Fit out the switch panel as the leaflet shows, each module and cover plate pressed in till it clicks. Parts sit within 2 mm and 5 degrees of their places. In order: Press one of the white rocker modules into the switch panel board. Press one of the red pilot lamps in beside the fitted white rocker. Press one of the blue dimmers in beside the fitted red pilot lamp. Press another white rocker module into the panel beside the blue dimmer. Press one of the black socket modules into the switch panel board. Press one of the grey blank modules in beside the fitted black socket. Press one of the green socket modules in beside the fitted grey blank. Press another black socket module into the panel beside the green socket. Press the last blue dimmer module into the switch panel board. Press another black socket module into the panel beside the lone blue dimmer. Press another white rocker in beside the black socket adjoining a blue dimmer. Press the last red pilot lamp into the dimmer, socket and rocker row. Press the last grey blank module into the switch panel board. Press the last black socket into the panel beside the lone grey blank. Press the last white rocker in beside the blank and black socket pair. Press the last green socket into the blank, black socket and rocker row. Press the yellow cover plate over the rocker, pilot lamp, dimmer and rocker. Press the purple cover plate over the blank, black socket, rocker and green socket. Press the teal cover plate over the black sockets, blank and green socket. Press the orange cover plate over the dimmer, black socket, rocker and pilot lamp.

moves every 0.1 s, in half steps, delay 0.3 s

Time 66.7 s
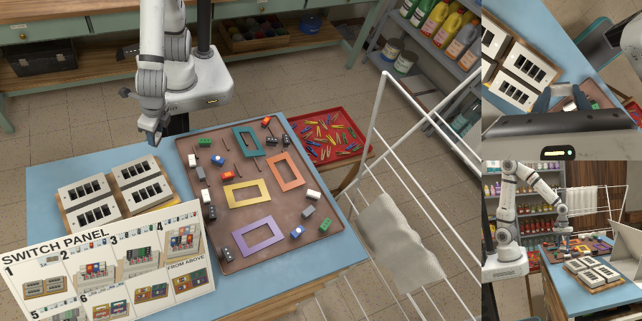C554 R449698407492600504523498597044e457577476

R412504428498462501500
R412502428498462501500
R410502430500464503500
R410504430500464503500
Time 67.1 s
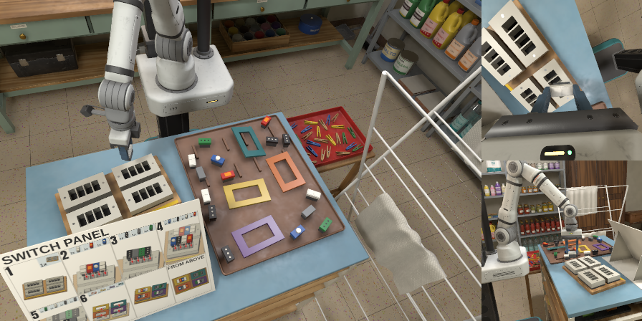C554 R433699395492600502499498600044e451581464

R412506428498462501500
R416508433497464503500
R424512439498468504500
R442518455500476503500
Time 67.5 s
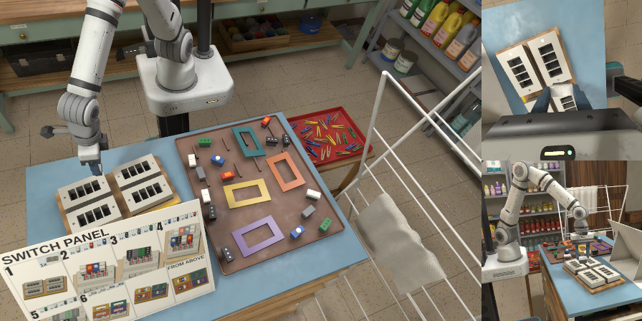C554 R412699378491600499469498595043e443587453

R463522469500484503500
R481520484498492501500
R493516495
R500512500
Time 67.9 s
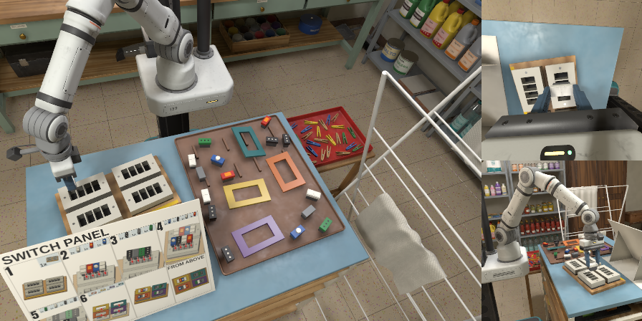C554 R397702367491600497450498587043e434594443

R500508500
R500506500
R500504500
hold
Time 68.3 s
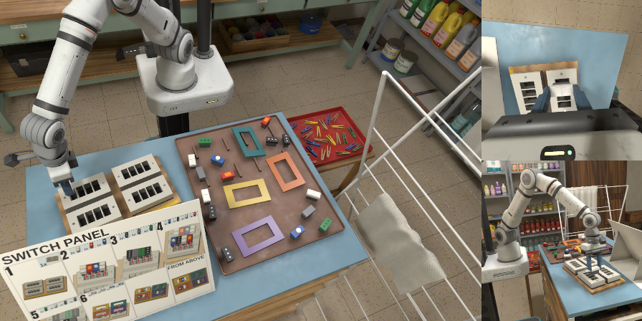C554 R396705366490599496448498585043e432597441

hold
hold
R500510503
R498522504501500502500
R497528503
